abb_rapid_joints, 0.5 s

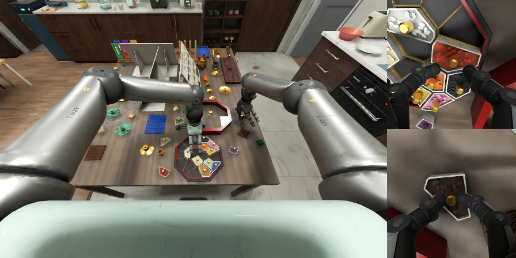R joints 83 18 -125 40 -59 10 -101, 702 -335 46, 11 -18 -98, -74 -67 4, 11, tips 0 -15 145, 23 103 129, 0 13 148, -23 103 129. L joints 88 6 -112 83 -67 2 -9, 500 -9 81, -4 -1 -100, 100 5 -4, 27, tips 0 23 145, 23 -87 141, 0 -21 146, -23 -87 140. Torso joints 792. Base. Head 0 56. Camera 128 -2 726, 56 0 -83, 0 -100 0
T_ROB_R: MoveAbsJ [83.3,17.7,-125.1,40.1,-58.6,10.3,-101.4], vmax, fine, tool0;
T_ROB_R: g_MoveTo 10.9;
T_ROB_R: Set_thumb [0.0,-15.4,145.4];
T_ROB_R: Set_index [23.0,102.9,128.6];
T_ROB_R: Set_middle [0.0,13.1,147.8];
T_ROB_R: Set_ring [-23.0,102.7,128.9];
T_ROB_L: MoveAbsJ [87.7,6.0,-112.0,83.4,-67.2,2.3,-9.2], vmax, fine, tool0;
T_ROB_L: g_MoveTo 27.0;
T_ROB_L: Set_thumb [0.0,23.4,144.9];
T_ROB_L: Set_index [23.0,-86.9,140.6];
T_ROB_L: Set_middle [0.0,-21.3,146.4];
T_ROB_L: Set_ring [-23.0,-87.0,140.3];
Set_torso [791.9];
Set_base [0.0,0.0,0.0];
Set_head [-0.1,55.7];

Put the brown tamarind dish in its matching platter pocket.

T_ROB_R: MoveAbsJ [83.3,17.8,-125.1,40.3,-58.6,10.3,-101.4], vmax, fine, tool0;
T_ROB_R: g_MoveTo 0.0;
T_ROB_R: Set_thumb [0.0,-3.4,139.6];
T_ROB_R: Set_index [23.0,94.4,135.6];
T_ROB_R: Set_middle [0.0,-6.4,138.5];
T_ROB_R: Set_ring [-23.0,95.2,135.4];
T_ROB_L: MoveAbsJ [92.0,25.7,-111.6,103.4,-68.7,-1.2,-0.6], vmax, fine, tool0;
T_ROB_L: g_MoveTo 35.9;
T_ROB_L: Set_thumb [0.0,28.0,144.8];
T_ROB_L: Set_index [23.0,-102.3,129.0];
T_ROB_L: Set_middle [0.0,-25.8,146.7];
T_ROB_L: Set_ring [-23.0,-99.0,132.6];
Set_head [0.0,55.6];
